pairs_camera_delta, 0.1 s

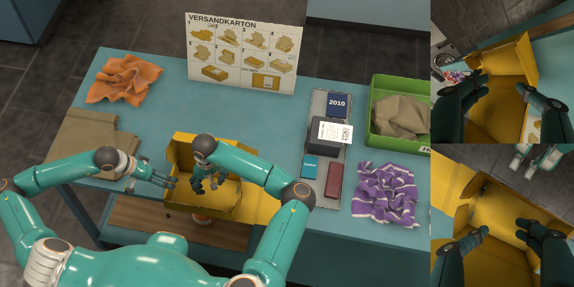R -16 134 1552, 6 54 84, -94 31 -13, 45, tips 0 -32 145, 12 30 146, -12 30 146. L -153 113 1529, 67 30 68, -61 -30 73, 46, tips 0 32 145, 12 -31 146, -12 -31 147. Base. Camera 2287, -5 -54 -84

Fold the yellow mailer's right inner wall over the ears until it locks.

R: position x=+18 y=+12 z=-32 rotation rx=-0.2 ry=+0.0 rz=+0.0 grip=+1 thumb thumb_x=+0 thumb_y=+0 thumb_z=+0 index index_x=+0 index_y=+1 index_z=+0 middle middle_x=+0 middle_y=+0 middle_z=+0 | L: position x=+6 y=+5 z=+8 rotation rx=-1.7 ry=-11.9 rz=+10.7 grip=+1 thumb thumb_x=+0 thumb_y=+0 thumb_z=+0 index index_x=+0 index_y=+0 index_z=+0 middle middle_x=+0 middle_y=+0 middle_z=+0 | base forward=+0 left=+0 turn_left=+0.0
